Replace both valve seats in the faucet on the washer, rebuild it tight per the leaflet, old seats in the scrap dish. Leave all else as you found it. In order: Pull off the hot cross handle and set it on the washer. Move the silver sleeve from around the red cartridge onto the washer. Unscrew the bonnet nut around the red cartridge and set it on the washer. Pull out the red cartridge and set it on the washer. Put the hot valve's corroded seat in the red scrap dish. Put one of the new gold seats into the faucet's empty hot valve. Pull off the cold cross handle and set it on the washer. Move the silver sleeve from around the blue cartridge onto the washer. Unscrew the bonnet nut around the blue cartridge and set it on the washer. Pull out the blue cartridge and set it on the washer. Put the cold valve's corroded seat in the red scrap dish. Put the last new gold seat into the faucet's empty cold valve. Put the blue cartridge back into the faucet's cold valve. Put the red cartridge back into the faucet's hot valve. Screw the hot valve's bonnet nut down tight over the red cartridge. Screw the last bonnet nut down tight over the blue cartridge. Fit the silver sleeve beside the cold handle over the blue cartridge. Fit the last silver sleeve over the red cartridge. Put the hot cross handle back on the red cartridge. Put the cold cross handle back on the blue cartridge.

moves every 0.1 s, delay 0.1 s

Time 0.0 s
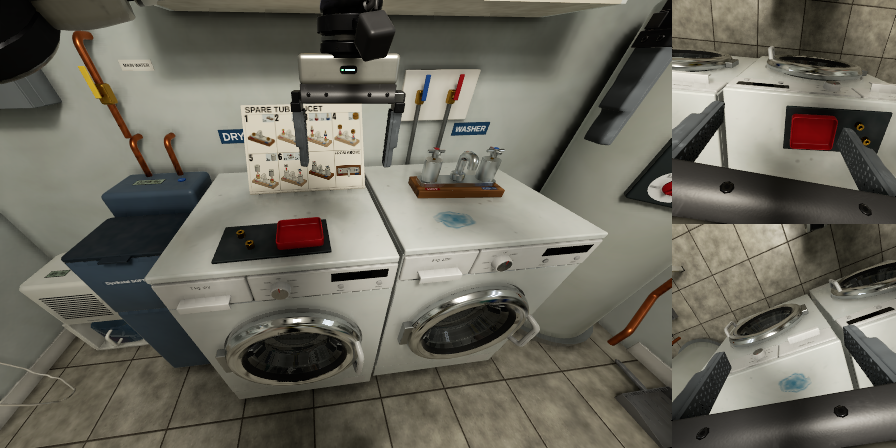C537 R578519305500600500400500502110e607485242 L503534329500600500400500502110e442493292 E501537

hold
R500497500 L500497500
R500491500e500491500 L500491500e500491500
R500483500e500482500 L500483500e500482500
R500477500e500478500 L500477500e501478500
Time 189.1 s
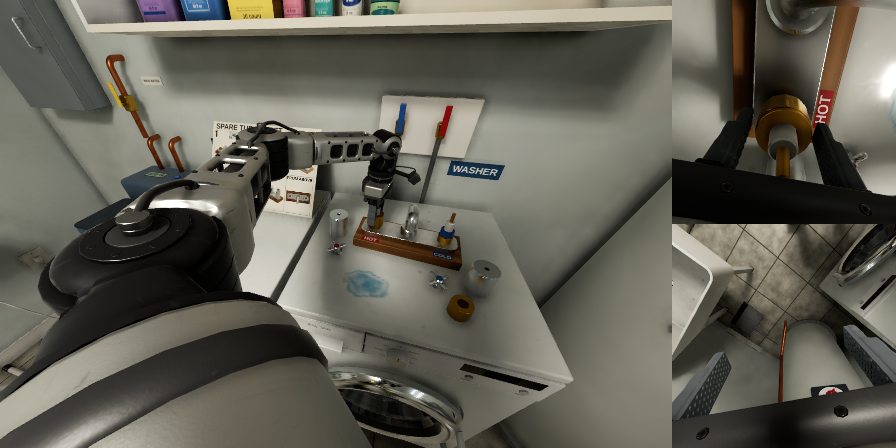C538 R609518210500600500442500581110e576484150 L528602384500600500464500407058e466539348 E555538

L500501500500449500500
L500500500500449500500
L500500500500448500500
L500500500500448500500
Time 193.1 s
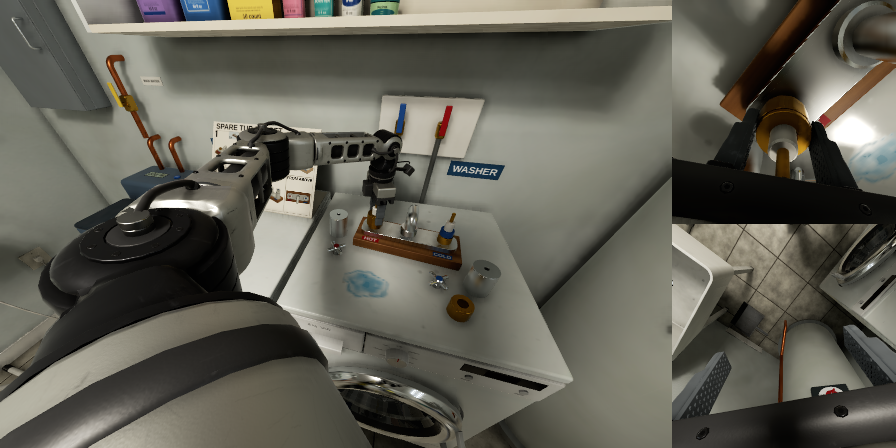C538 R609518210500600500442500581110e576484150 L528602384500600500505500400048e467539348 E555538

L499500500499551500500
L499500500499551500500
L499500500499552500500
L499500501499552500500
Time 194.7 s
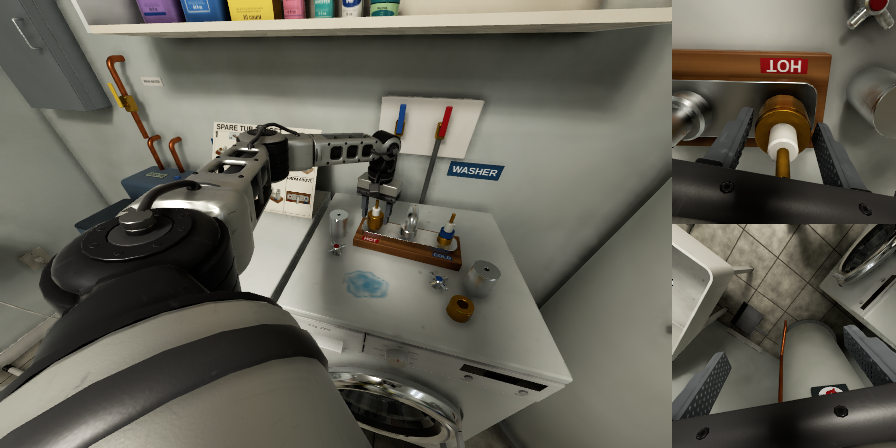C538 R609519210500600500442500581110e576484149 L528602385500600500415500553058e466540348 E555538

L501500499500498500500
L500500499500482500500
L500500500500461500500
L500500500500449500500
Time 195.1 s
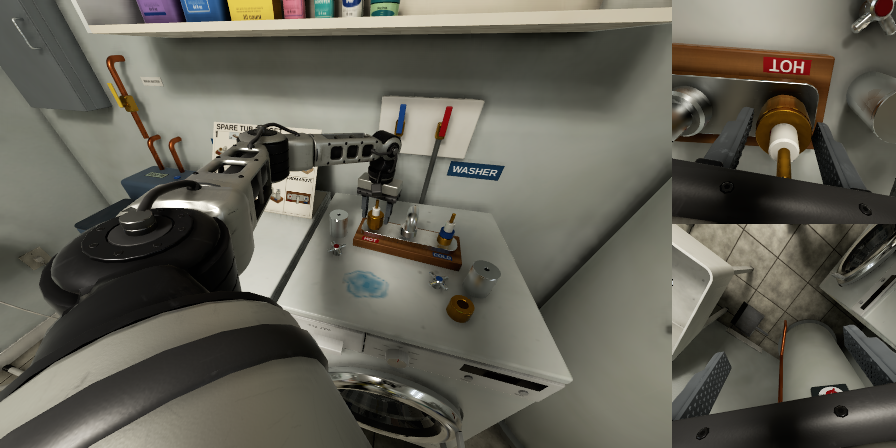C538 R609519210500600500442500581110e576484149 L528602384500600500413500549058e466540348 E555538

L500500500500447501500
L500500500500447501500
L500500500500447500500
L500500500501447500500e499498500
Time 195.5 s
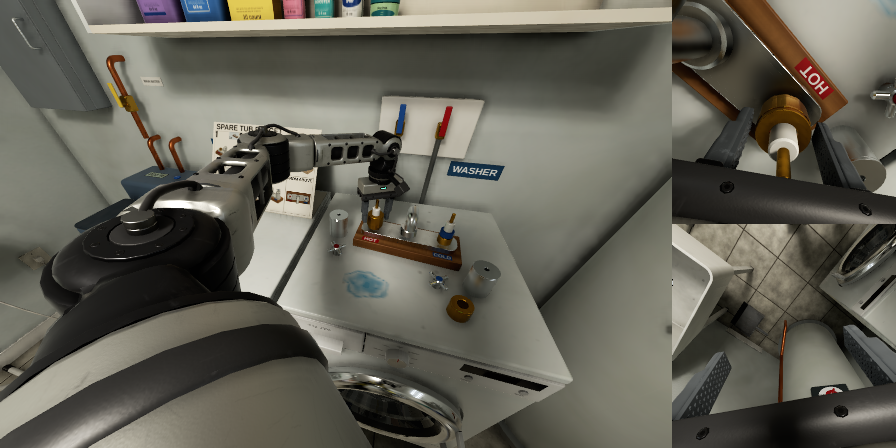C538 R609519210500600500442500581110e576484149 L528602384499600500406499466058e467541348 E555538

L500500500501447500500
L501500500500446500500
L500500500500446500500
L500500500500447500500
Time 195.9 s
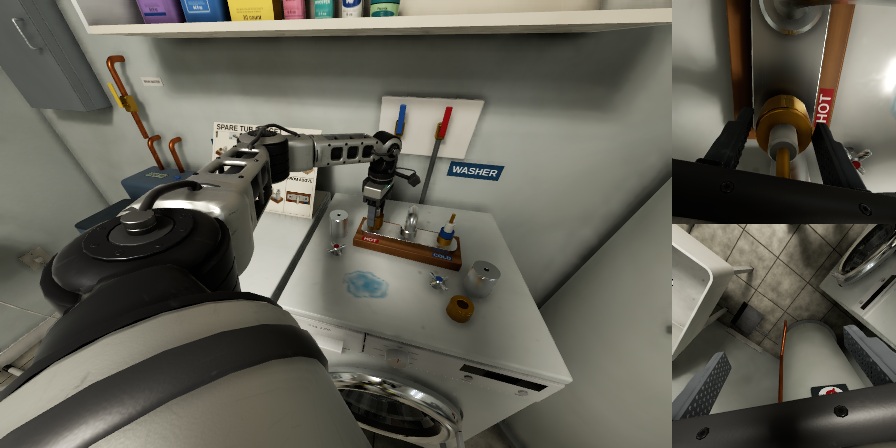C538 R609519210500600500442500581110e576484149 L528603384500600500460500408058e467540348 E555538

L500500500500447500500
L500500500500447500500e499496500
L500500500500447500500
L500499500500447500500
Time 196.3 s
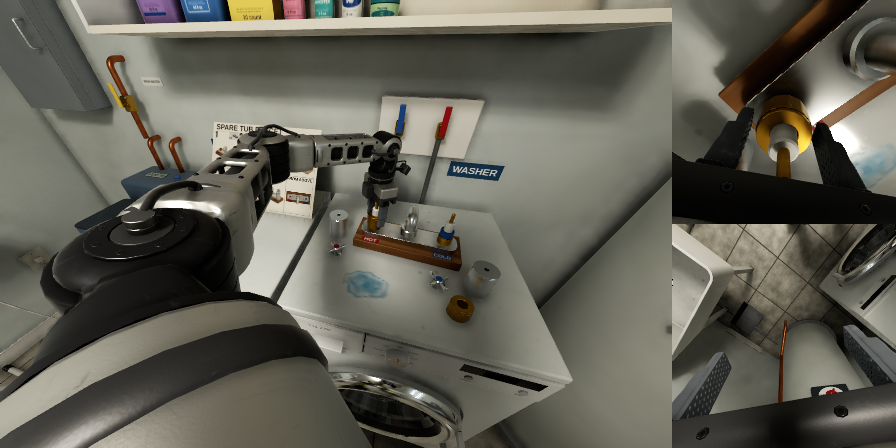C538 R609519210500600500442500581110e576484149 L528602384500600500539500408058e467540348 E555538

L499500500500447500500
L500500500500447500500
L500500500500447500500
L500500500500447501500
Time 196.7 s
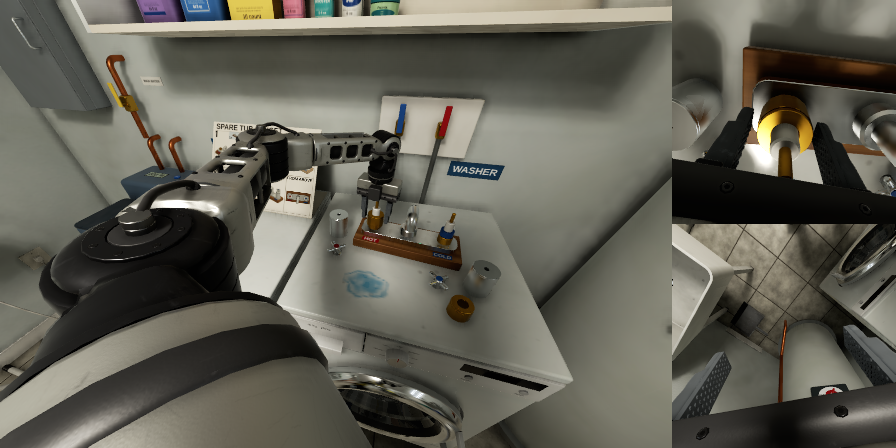C538 R609518210500600500442500581110e576484149 L528602384500600500594500465058e466540348 E555538

L500501500500448501500
L500501500500465500500
L500500500500486500500
hold
